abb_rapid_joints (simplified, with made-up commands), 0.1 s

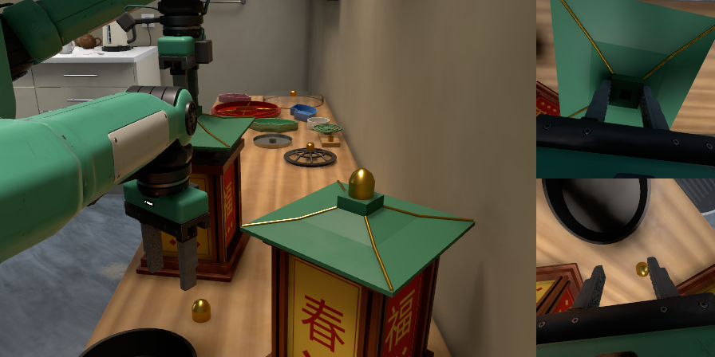R joints 89 41 -95 123 -93 85 -148, 459 -135 130, 0 1 -100, -77 64 1, 56. L joints 118 40 -101 121 111 -86 68, 453 132 288, 0 0 -100, 18 98 0, 38. Torso joints 594. Base. Camera 582 -688 472, 1 93 -36, 100 -1 0
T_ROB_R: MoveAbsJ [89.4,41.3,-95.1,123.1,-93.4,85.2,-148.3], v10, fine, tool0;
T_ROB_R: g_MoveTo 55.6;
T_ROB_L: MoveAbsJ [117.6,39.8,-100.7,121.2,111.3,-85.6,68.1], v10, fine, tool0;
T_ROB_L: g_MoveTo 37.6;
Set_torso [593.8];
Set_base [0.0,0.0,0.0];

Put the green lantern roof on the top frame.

T_ROB_L: MoveAbsJ [117.1,39.9,-101.0,121.5,110.7,-85.3,68.2], v30, fine, tool0;
T_ROB_L: g_MoveTo 27.8;
Set_base [-0.1,0.0,0.0];
